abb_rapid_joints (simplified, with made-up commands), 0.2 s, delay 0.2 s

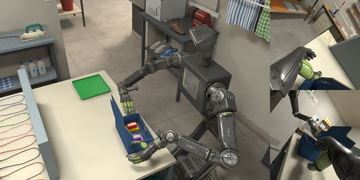R joints 24 53 -40 90 141 -59 -95, 422 -160 55, 9 68 -72, 9 72 69, 70, tips 15 6 124, 21 91 125, 4 92 125, -12 88 122, -28 90 109. L joints 31 56 -45 119 17 -52 154, 547 201 139, 64 -71 -28, -57 -69 44, 58, tips 15 -13 124, 21 -85 125, 4 -86 125, -13 -86 122, -27 -88 109. Torso joints 457. Base. Camera 835 1027 1180, -28 -75 -60, -94 35 0
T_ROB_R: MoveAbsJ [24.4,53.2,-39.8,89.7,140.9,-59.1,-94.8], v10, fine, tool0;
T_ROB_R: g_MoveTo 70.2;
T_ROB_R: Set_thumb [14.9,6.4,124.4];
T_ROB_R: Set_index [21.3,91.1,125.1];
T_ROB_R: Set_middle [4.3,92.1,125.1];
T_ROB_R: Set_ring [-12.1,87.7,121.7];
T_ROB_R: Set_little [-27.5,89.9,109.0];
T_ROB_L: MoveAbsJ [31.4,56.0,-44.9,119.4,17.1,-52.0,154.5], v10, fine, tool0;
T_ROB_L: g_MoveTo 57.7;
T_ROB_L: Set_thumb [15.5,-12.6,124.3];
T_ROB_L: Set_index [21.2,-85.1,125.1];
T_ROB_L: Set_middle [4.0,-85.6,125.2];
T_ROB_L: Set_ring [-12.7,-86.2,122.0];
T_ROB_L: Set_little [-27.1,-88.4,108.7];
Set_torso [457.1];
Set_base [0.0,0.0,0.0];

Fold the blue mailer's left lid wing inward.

T_ROB_R: MoveAbsJ [25.0,53.1,-41.2,89.6,139.0,-58.2,-93.7], v40, fine, tool0;
T_ROB_R: g_MoveTo 53.5;
T_ROB_R: Set_thumb [15.0,6.5,124.5];
T_ROB_R: Set_index [20.9,79.2,125.1];
T_ROB_R: Set_middle [3.7,76.9,124.9];
T_ROB_R: Set_ring [-12.0,87.9,121.7];
T_ROB_R: Set_little [-27.4,89.4,108.5];
T_ROB_L: MoveAbsJ [28.7,54.7,-41.7,123.0,19.9,-52.4,149.0], v100, fine, tool0;
T_ROB_L: g_MoveTo 66.0;
T_ROB_L: Set_thumb [14.6,-4.4,124.3];
T_ROB_L: Set_index [21.2,-84.7,125.7];
T_ROB_L: Set_middle [4.0,-85.7,125.2];
T_ROB_L: Set_ring [-12.7,-86.1,122.0];
T_ROB_L: Set_little [-27.2,-88.4,108.7];
